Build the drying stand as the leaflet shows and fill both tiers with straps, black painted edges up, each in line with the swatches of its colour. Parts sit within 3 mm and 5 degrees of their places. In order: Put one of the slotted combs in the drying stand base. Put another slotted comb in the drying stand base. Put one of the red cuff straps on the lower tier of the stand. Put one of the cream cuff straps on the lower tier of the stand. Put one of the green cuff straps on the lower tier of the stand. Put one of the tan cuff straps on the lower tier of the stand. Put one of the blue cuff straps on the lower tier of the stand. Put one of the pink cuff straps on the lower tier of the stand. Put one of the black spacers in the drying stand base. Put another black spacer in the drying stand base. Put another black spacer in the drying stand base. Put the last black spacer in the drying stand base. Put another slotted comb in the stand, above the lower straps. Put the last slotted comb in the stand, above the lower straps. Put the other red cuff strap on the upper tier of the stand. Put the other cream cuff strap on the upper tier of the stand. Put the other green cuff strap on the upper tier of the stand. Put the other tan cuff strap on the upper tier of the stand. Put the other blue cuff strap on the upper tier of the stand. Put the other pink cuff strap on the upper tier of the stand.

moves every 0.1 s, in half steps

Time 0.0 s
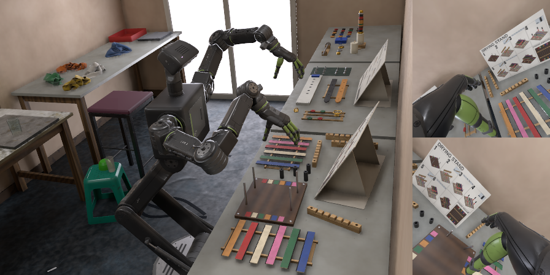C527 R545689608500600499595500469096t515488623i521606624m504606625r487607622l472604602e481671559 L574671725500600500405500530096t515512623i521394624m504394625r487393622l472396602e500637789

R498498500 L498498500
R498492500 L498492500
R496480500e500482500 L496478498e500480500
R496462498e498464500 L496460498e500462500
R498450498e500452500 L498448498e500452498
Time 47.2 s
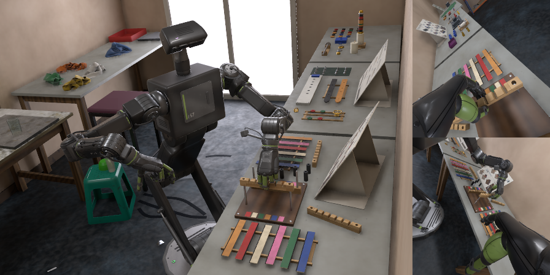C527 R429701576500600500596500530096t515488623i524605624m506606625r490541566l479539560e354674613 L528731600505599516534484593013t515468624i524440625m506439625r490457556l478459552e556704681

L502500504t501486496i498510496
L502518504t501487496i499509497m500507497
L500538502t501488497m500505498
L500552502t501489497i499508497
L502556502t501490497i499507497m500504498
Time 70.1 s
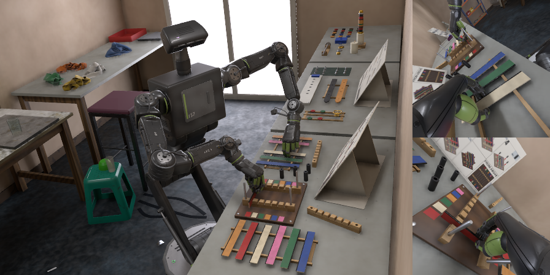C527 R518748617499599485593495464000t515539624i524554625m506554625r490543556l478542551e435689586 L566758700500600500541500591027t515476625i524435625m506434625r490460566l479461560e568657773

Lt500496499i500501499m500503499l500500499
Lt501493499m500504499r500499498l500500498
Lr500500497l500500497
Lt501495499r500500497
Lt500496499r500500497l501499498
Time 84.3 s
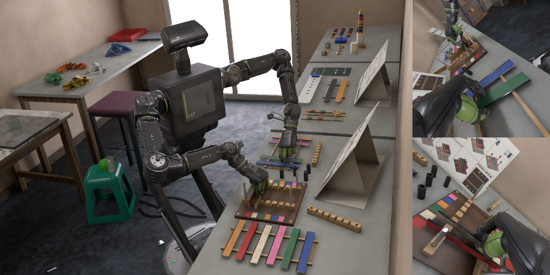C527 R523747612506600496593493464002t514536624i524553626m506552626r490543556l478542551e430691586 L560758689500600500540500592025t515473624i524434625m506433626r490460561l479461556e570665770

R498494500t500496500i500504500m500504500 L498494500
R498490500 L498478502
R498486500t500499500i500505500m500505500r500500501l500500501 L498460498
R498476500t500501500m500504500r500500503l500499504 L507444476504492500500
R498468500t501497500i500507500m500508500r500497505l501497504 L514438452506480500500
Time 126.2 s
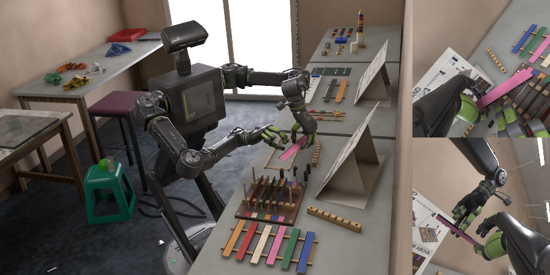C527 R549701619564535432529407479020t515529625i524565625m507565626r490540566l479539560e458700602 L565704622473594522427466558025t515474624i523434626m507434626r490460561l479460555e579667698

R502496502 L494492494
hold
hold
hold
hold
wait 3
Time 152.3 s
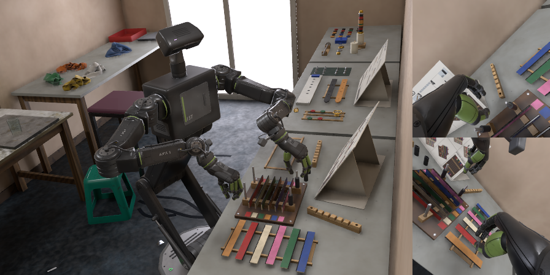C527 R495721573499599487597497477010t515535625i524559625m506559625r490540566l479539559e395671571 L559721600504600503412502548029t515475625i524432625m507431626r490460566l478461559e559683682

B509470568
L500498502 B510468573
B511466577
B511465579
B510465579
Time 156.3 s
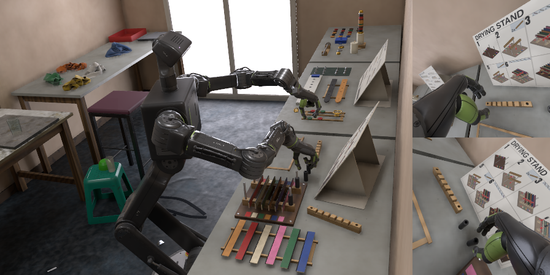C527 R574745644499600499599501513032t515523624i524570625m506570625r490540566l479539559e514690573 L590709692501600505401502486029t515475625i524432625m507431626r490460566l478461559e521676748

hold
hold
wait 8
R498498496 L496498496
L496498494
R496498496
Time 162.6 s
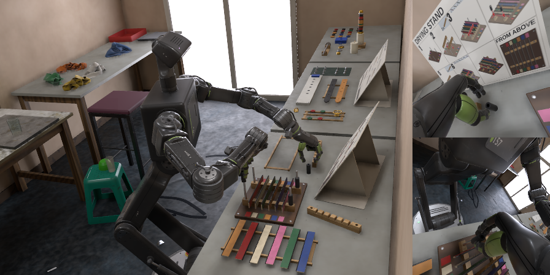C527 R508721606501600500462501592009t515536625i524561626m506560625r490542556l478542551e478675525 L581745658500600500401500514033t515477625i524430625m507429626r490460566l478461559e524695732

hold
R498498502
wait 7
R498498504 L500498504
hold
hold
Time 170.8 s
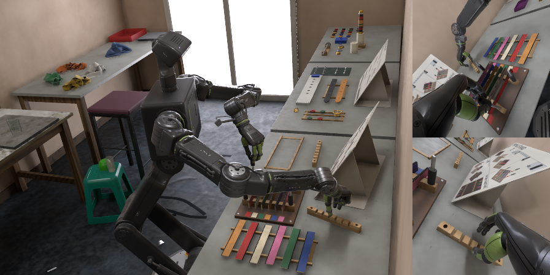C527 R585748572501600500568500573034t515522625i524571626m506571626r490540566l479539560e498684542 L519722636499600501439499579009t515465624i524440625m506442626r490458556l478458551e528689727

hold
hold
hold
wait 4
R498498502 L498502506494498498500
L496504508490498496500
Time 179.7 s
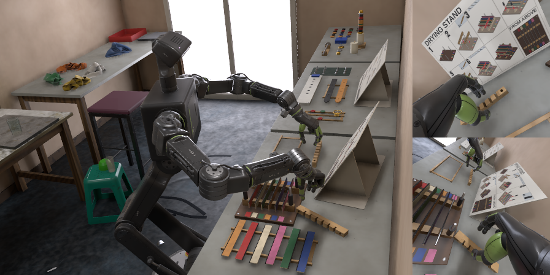C527 R565731576495600502567502574044t515517625i524576625m506576625r490540566l479539559e482674527 L588738686500600499409500542035t515478625i524429626m506429626r490460566l479461560e515684754

R569544456500522502500e539522529
R551554468498518502500e535526529
R529552481498510500500e525524523
R508544494
R498524500
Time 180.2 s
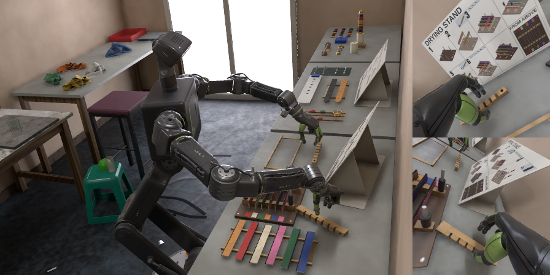C527 R574745570494600502575503567044t515517625i524576625m506576625r490540566l479539559e490680534 L588738686500600499409500542035t515478625i524429626m506429626r490460566l479461560e515684754

hold
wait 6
R498498502
hold
hold
R496512500
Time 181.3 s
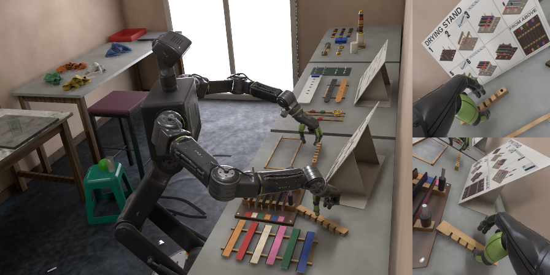C527 R574745570494600502575503567044t515517625i524576625m506576625r490540566l479539559e490681534 L588738686500600499409500542035t515478625i524429626m506429626r490460566l479461560e515684754

R494526498
R494532498
R494530498
R494526500
R496520502
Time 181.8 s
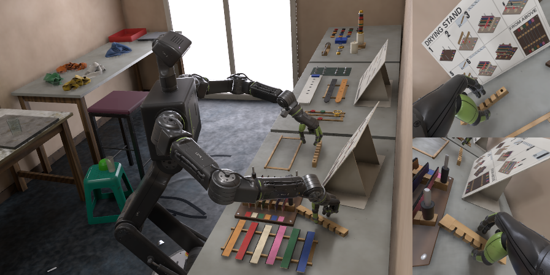C527 R573753570494600502575503567044t515517625i524576625m506576625r490540566l479539559e489685535 L588738686500600499409500542035t515478625i524429626m506429626r490460566l479461560e515684754

R498516502
R498514502
hold
R496502500
R498498500
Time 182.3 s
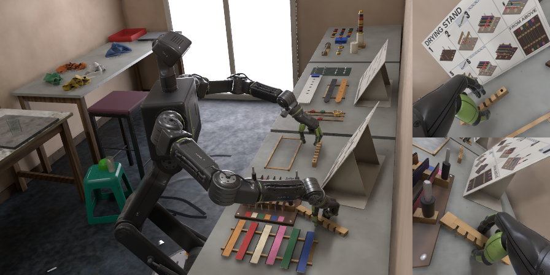C527 R573756570494600502575503567044t515517625i524576625m506576625r490540566l479539559e489686536 L588738686500600499409500542035t515478625i524429626m506429626r490460566l479461560e515684754

Rt500512500i500488500m500488500
hold
Rt500506499i500498500m500498499
Rt502517495i499493498m500493497r500500498l500500499
Rt503529490i498487496m500488495r500500497l500500497
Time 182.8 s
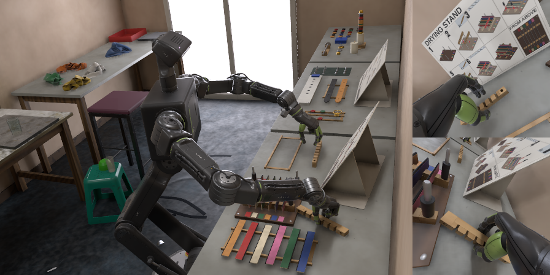C527 R573756570494600502575503567024t515529624i524568625m506568625r490540565l479539559e489686536 L588738686500600499409500542035t515478625i524429626m506429626r490460566l479461560e515684754

Rt504535485i498481494m499482493
Rt504535485r500500497l501500497
Ri498481494m499482493r500500497
Rt503533485i498482494m500483493l501501498
Rt503531487i498484495m500485494r500500497l500500498
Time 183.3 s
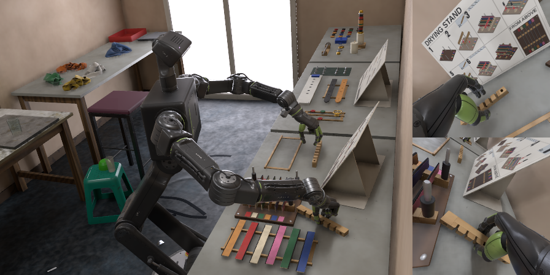C527 R573756570494600502575503567022t515530624i524567625m506567625r490540561l479540555e489686536 L588738686500600499409500542035t515478625i524429626m506429626r490460566l479461560e515684754

Rt502527490i498486496m500487495l500500498
Rt502523492i498488497m499488496r500501497l500500498 L492492492498498496500i500499500m500499500
Rt502521493i498489497m499490496l500501498 L485484476496498488500
R498488500t501519494i499490497m499490497r500501498 L473476457495496480500
R496470500t501517495i499491498m500491497r500501498l500501499 L464468441493492472500
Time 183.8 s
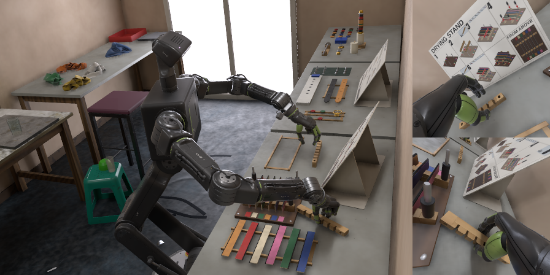C527 R573755570494600502575503567023t515529624i524567625m506567625r490541557l478541552e489686535 L584735679511599496409512540036t515478625i524428626m506428626r490460566l479461560e514685755

R498448508500504502500m500492497l500501499 L458462431491492468500
R501430520498514506500r500501499e508458492 L456460425489492466500
R505422532496522508500t501517495r500502499 L456460425489492464500
R509420536494528510500i499492497 L456462425489492464500
R511422540494532512500 L456460425489492466500
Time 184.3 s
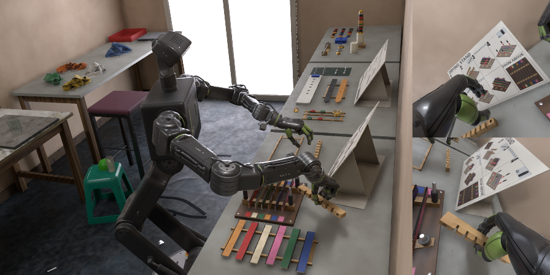C527 R574736576488599500585510552023t515529624i524566625m506567625r490543556l478541551e491676534 L574724658543590489415544530036t515478625i524428626m506428626r490460566l479461560e514696748

R509422540494534512500 L458460425489492466500e514546436
R503426540494534512500t502520494i499491498m500491497 L458462425491492464500e514544428
R495428540494534512500t502523492i499489497m500489496 L458464425491492464500e511544420
R487430542494534512500t502524492 L456464425489492464500e507542414
R477434543494534512500t502523492i498489497 L458462425489492464500e505538410
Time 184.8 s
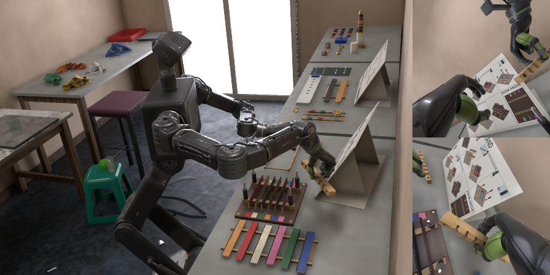C527 R573717587478598500595522522023t515529624i524566625m507567625r490543556l478541551e498665538 L565713637570570485433572519036t515478625i524428626m506428626r490460566l479461560e517708728

R467438543494532512500t502522493 L458462425489490466500e503532406
R457440543494532512500 L458462425489490466500e499524404
R453444543494532512500 L458464425491492464500e497518406
R453448543494532512500t502520493i499490497m499490496 L460466427491492466500e495512410
R469462531494526510500 L466470439491494470500e492504422
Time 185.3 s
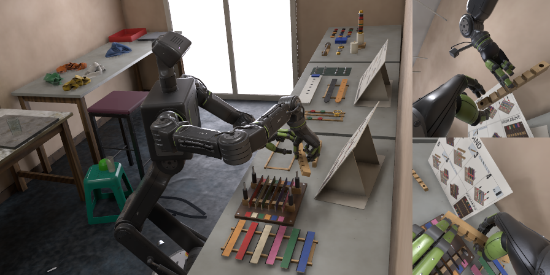C527 R562703598469595503595531492023t515529624i523567625m506567625r490543556l478541551e501655542 L555703616589543487458590507036t515478625i524428626m506428626r490460566l479461560e517714702

R500480514498514506500 L473476453493496478500
R514496502500506504500 L485486474496498486500
R510500500t502522492i499489497m499489496 L494492490
hold
hold
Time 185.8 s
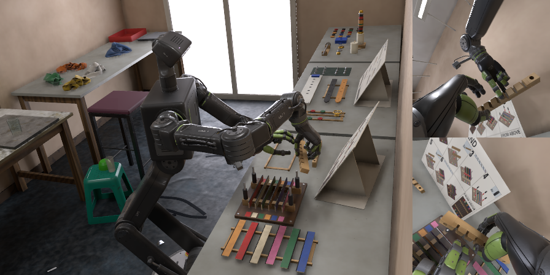C527 R564702598467594504593534488022t515529624i524567625m506567625r490543556l478541551e504653544 L553700611593534487466594505036t515478625i524428626m506428626r490460566l479461560e516714694

hold
hold
hold
hold
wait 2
L514504500500498500500
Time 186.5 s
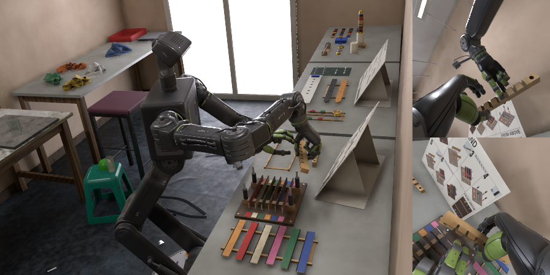C527 R563702598467594504593533488022t515529624i524567625m506567625r490543556l478541551e504653544 L553700611593534487466594505036t515478625i524428626m506428626r490460566l479461560e516714694

L530508497502498502500
L534508495
L530508497
L526508499
L522506501e508492500
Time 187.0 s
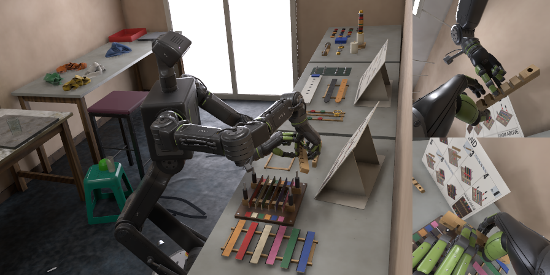C527 R564702598467594504593533488022t515529624i524567625m506567625r490543556l478541551e504653544 L562703610593535488465594505036t515478625i524428626m506428626r490460566l479461560e517713694

L512502502
hold
L498498502
Lt500493500i500507500m500507500
Li500512500m500512500
Lt500493500i500507500m500508500
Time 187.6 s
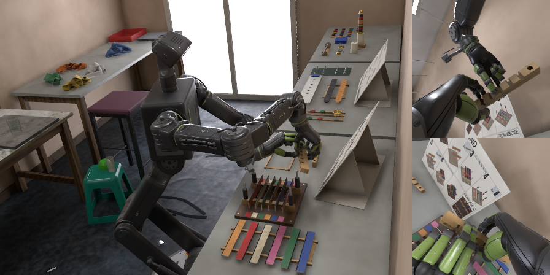C527 R563702598467594504593533488022t515529624i524567625m506567625r490543556l478541551e503653544 L563704610593535488465594506024t515473625i524434626m506434626r490460566l479461560e518712694

Lt500494499i500506499m500506499
Lt501494498i500504499l500500499
Lt501486496i499508498m500507497r500500498l500500498
Lt502478492i498512496m499511495r500500497l501500497
Lt502476491i498513496m499512495r500500497
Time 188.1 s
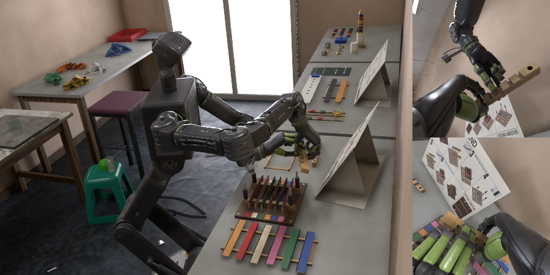C527 R563702598467594504593533488023t515529624i524567625m506567625r490543556l478541551e503653544 L563704610593535488465594506013t515468624i524440625m507439625r490460564l479461558e518712694

Rt502523492m500488495 Li498512496r500500497l501499497
Lt502480493i498511496m499510496r500500497
Lt502482494i498509497m500508497r500500497l500500498
Lt502485495i498508497m500507497r500500497l500500498
Lt501487497i499507498m500506498l500500498
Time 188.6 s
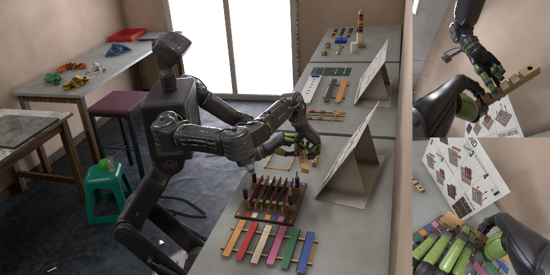C527 R563702598467594504593533488022t515529624i524567625m506567625r490543556l478541551e503653544 L563704610593535488465594505013t515468624i524440625m507440625r490460560l479461554e518712694

Lt501490497i499506498m499505498r500499497l500499498
Lt501491497i499505498m499504498l500499498
Lt501489497i499506498m500505498
Lt503477491i498512496m500510495r499498500l500499500
Lt505465484i497518493m499516492
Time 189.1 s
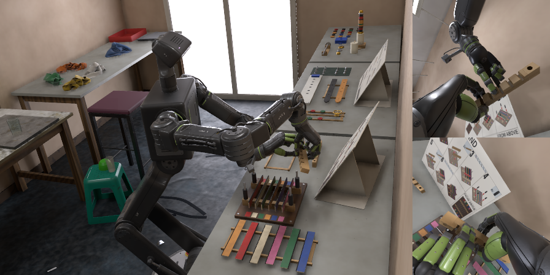C527 R563702598467594504593533488022t515529624i524566625m506567625r490543556l478541551e504653544 L563704610593535488465594505013t515468624i524440625m506440625r490459557l479459552e518712694

Rt502522493i498489497 Lt505463482i497519492m499517491r499498499l500499500
Rt502517495i499492498m500491497 Li497519492m499518491
Rt501506499i500497499m500497499 Ll500500499
R500496502t500499500i500501500m500501500 Li496519492
R500494504t500497500i500503500m500503500
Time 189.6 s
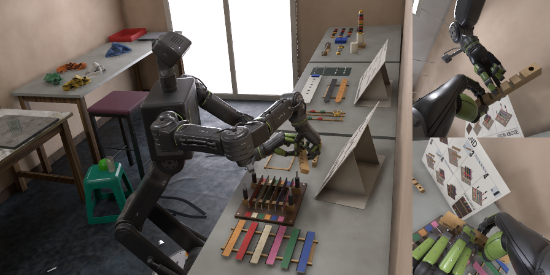C527 R564702598467594504593534488025t515528624i524567625m506568625r490543556l478541551e504653544 L563703610593535488465594505012t515467624i524440625m508440625r490457556l478458551e518712694

Rt500496500i500505500m500505500
Rt500491500i500509500m500509500r500498504l500500503
R498494502i500506500m500505500l500499503
R504478500t500495500r500498507l501498506
R510462494r500499504l500499503
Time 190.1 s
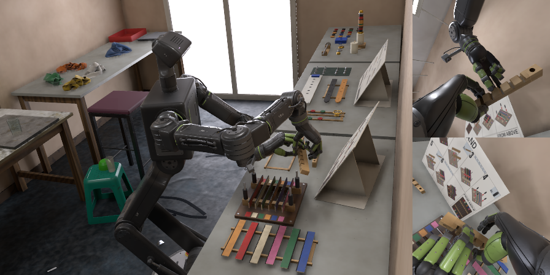C527 R564700598467594504593533488042t515519624i524576625m506576625r490541560l478540554e504652545 L563704610593535488465594506012t515467624i523441625m508440625r490457556l478459551e518712694

R509460470r500500504l500500502
R502466444r500500502l500500502e477486477
R493478416500498500500r500500502e461492461
R483488405500494498500t500504500i500496500m500497500r500499502l501499503
R471498415502482496500t501510499i499496500m500496499r500500501l501500501
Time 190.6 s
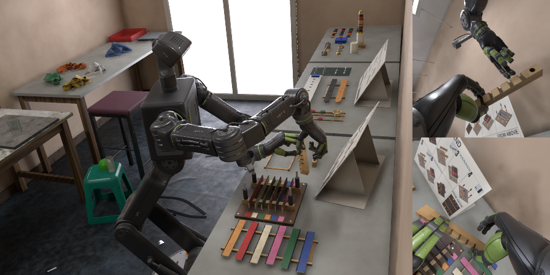C527 R564693581467594503594533490041t515519624i524575625m506575625r490540565l478539558e496650537 L563703610593535488465594506012t515467624i523441625m508440625r490457556l478459551e518712694

R464504435504470492500t500503500i500497500m500497500r500500501l500500501
R461506457504466490500t501511498i499495499m500494499r500500499l500500499 L500498506504506504500
R461508475504466490500t500497500i501500500m500500501r500500501l500500501 L500498510508512510500
R460510485504464490500t500496501 L504496514511518516500
R462510489504464490500i500502501 L504496514513522518500
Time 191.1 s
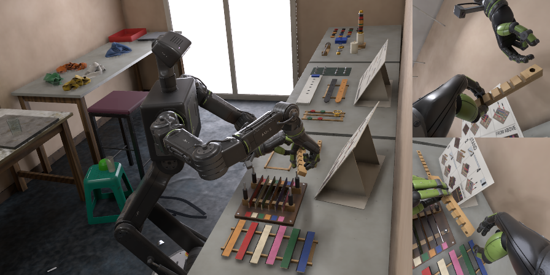C527 R555696569475597498595525520032t515524624i524571625m506571625r490540566l479539560e481656526 L563704611589543483459590514012t515467624i523441625m508440625r490457556l478459551e519711699

R462510491506464492500m500501500 L504496514515526520500
R462510493506464492500 L504496514515526520500
R462512493504466490500 L504496514517526521500e524462551
R462510495504466490500e454506485 L504496514517526521500e524456549
R462510495506464490500 L504496514515526522500e521454547
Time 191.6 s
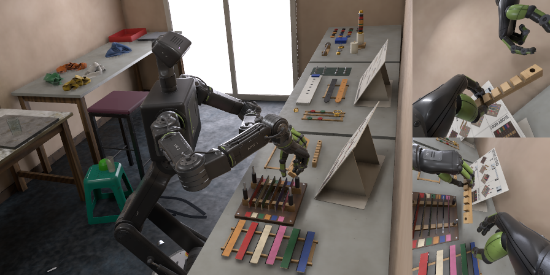C527 R545699566485599496585515551036t515521625i523572626m506572625r490540566l479539560e468659520 L564705614573562472449577538012t515467624i523441625m508440625r490457556l478459551e525703713

R462510493506464490500 L504496512515526522500e519452545
R462512493504464492500 L504496512515526522500e519448541
R462510493504464492500 L504498514517526521500
R462512495506464490500 L506498514517526521500t506464482
R462514495506466490500 L506500514517528523500
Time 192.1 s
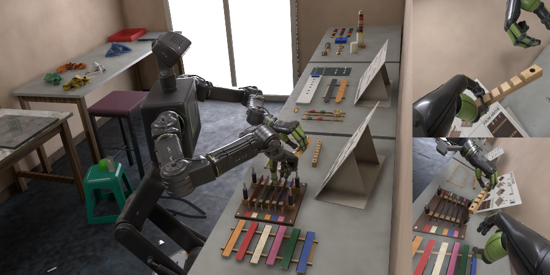C527 R536703564495600497563506577036t515521625i523572626m506572625r490540566l479539560e457662517 L565705616551580468447559561012t515467624i523441625m508440625r490457556l478459551e529689724

R464524495504468492500 L505500516517528521500
R468536495504470492500 L505500518515528520500
R480542497502480496500 L505502518515528520500
R492542500 L507502520517528519500
R498526502500500500500 L507502524517528519500e506418508
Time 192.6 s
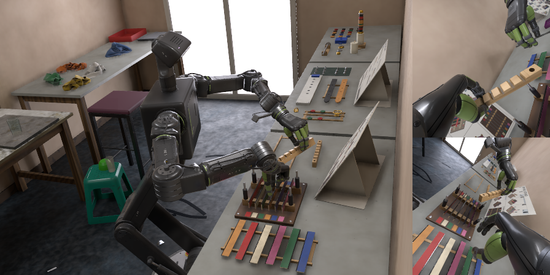C527 R530713563500600499546501589036t515521625i523572626m506572625r490540566l479539560e452664516 L566707621528592472457538582012t515467624i523441625m508440625r490457556l478459551e532671730

L507504526517528517500
L509504530518530515500
L509506532518532515500
L509508536516532512500
L509510540514534508500
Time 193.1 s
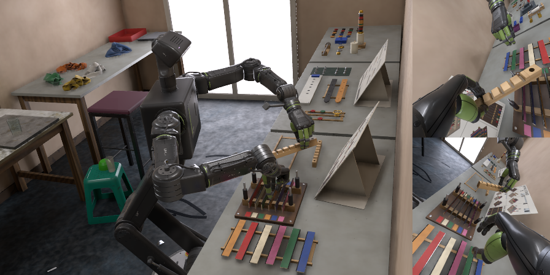C527 R530714562500600499546500589036t515521625i523572626m506572625r490540566l479539560e451664516 L569709629509598482477520595012t515467624i523441625m508440625r490457556l478459551e532660731

L510514548514536506500
L510514552512536502500
L512514554512536500500
L514516556514536500500
L514516556514536500500t506464482m497519490
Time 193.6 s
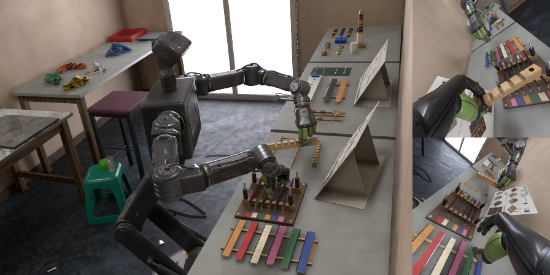C527 R530714563500600499546500589036t515521625i523572626m506572625r490540566l479539560e451664516 L572714643501600493509507599012t515467624i523440625m508440625r490457556l478459551e532666731

L512516552512534500500
L511512542510526500500
L507506530506518500500
L501502516504510500500
hold
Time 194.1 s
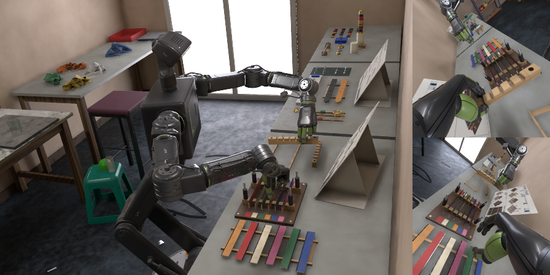C527 R530714562500600499546500589036t515521625i523572626m506572625r490540566l479539560e451664516 L575717653500600500530500595012t516467624i523440625m509440625r490457556l478459551e533668728

hold
hold
hold
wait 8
L486502488e502498494
L471508471500502502500e502500490
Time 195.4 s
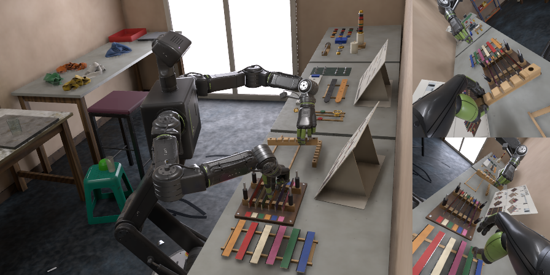C527 R530714563500600499546500589036t515521625i523572626m506572625r490540566l479539560e451664516 L573718651500600500530500595012t516467624i523440625m509440625r490457556l478459551e533667728

L455512453500504502500e505504482
L446516440500506502500e507504474
L440518432500506504500
L438518432500504504500
L440518434500504504500
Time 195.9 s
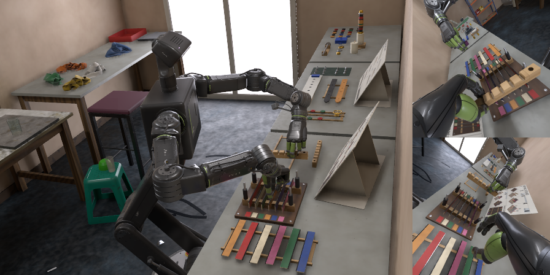C527 R530714562500600499547500589036t515521625i523572626m506572625r490540566l479539560e451664516 L559723633497600501535500594012t516467624i523440625m509440625r490457556l478459551e534669721

L444516438500506502500
L455512453500504502500
L469506467500502502500
L482502485
hold
